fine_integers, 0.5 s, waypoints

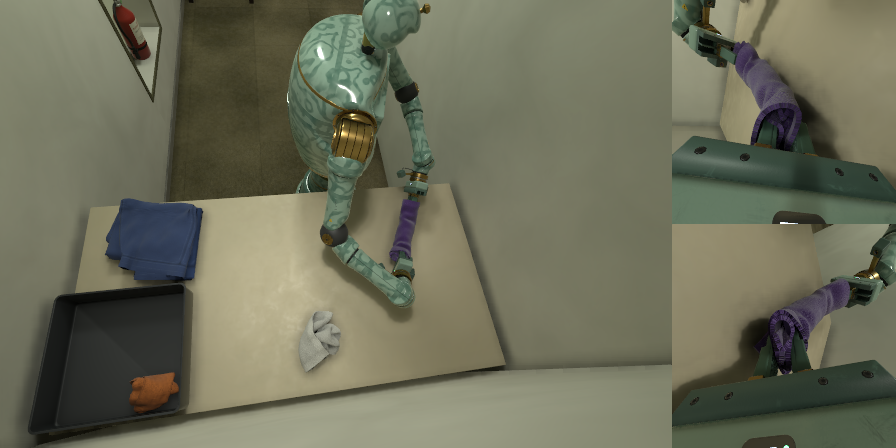R 309 -372 42, 8 84 -53, 8 53 85, 16. L 332 -185 42, -9 -86 -51, -18 52 -84, 16. Base. Camera 20 -831 1186, 3 43 -90, 99 14 10
30919,-37210,4151,1658,27154,15029,1600,33179,-18531,4156,1691,-25909,14606,1568,0,0,0

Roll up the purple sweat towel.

31090,-37305,4054,1271,27138,14866,882,33369,-18477,3978,1331,-26104,14651,872,-2,1,3
